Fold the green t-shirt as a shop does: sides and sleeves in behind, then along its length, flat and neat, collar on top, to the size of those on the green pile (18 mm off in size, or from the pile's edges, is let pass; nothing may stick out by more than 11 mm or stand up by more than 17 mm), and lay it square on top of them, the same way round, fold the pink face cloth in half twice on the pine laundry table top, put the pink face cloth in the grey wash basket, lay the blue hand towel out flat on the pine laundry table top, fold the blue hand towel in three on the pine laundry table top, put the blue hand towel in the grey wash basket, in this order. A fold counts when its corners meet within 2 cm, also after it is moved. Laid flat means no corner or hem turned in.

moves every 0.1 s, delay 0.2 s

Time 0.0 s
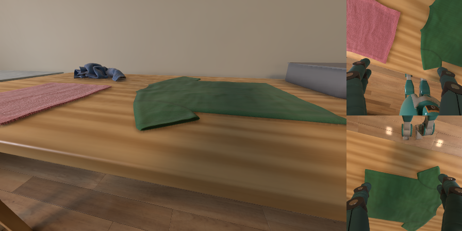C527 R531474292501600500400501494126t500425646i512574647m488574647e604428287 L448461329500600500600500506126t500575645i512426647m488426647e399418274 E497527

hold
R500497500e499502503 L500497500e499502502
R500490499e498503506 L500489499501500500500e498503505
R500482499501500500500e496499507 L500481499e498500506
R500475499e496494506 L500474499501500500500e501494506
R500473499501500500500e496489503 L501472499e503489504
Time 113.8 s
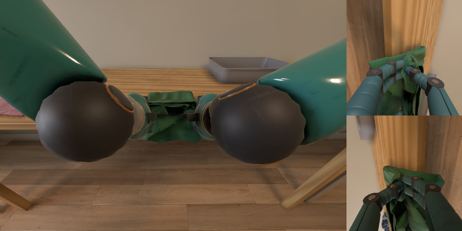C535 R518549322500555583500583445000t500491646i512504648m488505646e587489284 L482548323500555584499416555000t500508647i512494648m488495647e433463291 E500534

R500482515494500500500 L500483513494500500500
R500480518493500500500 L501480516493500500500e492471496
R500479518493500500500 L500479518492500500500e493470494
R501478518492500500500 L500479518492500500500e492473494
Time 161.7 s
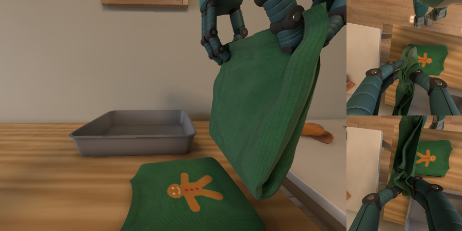C519 R529490323517597486404514475000t500489647i512507647m488506647e590445311 L534489287514599503402514484003t500512646i512493648m488490647e469413242 E471519

E500552
hold
hold
hold
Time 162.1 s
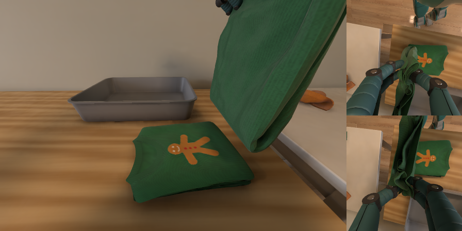C533 R529484323517597486404514475000t500489647i512507647m488506647e590439312 L534483288514599503402514484003t500512646i512493648m488490647e469407242 E471533

hold
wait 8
R500502500500500499500 L500502500500500499500
R501504500 L501504500
R501506500500499498500 L501506501500499498500
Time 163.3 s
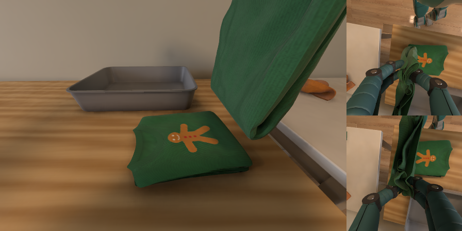C534 R529484324518597486404514475000t500489647i512507647m488506647e590439312 L535483288515599503402515485003t500512646i512493648m488490647e468406243 E471534

R501508501501499497500e496498501 L502508501501498497500
R501510501501499496500e495497501 L502509500501499496500
R501510500501499496500e496498501 L502510500501499496500
R501510500501499496500e495498501 L503510501501499496500
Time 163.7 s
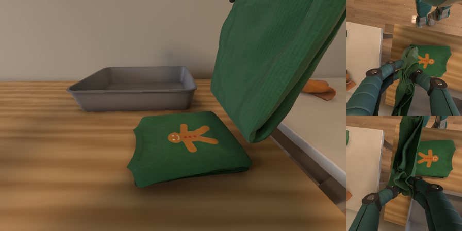C534 R530487324522597487405519474000t500489647i512507647m488506647e589438313 L535486288519598504403519483003t500511646i512493648m488490647e467407244 E471534

R502510501501499496500e495501502 L503511501500499496500
R502510501501498496500 L503510501500499495500
R501511500500498496500 L502511500501498495500
R501510501501499496500 L502510501501498496500
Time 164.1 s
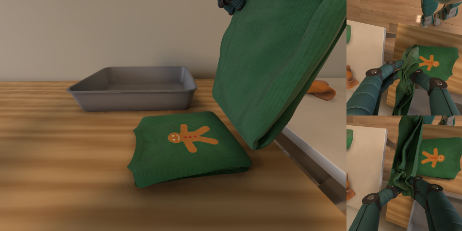C534 R530492324529595489407525473000t500489647i512506647m488506647e587439313 L537491289525597505405526482003t500511646i512493648m488490647e465409245 E471534

R501510501501499496500e495497501 L503510500501499496500
R501510500501499496500e494496501 L503510500501499496500
R501508500501499496500e495498501 L502509501501499497500
R501506501e496499501 L501507501500499497500
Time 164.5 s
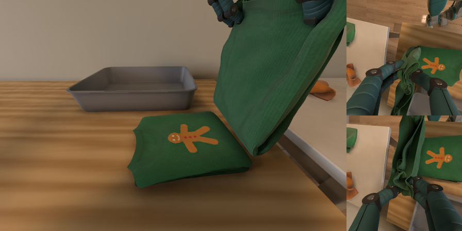C534 R531496324535593490409531471000t500489647i512506647m488506647e584439314 L538495289531595507407532480003t500511646i512492648m488490647e463410246 E471534

R501505501500500499500 L501505500
R500503500500500499500
hold
R500500500
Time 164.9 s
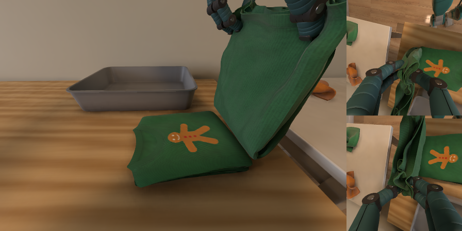C534 R531498324537592491410533471000t500489647i512506647m488506647e583439315 L539497289533594507408534480003t500511646i512492648m488490647e463411247 E471534

hold
hold
hold
hold
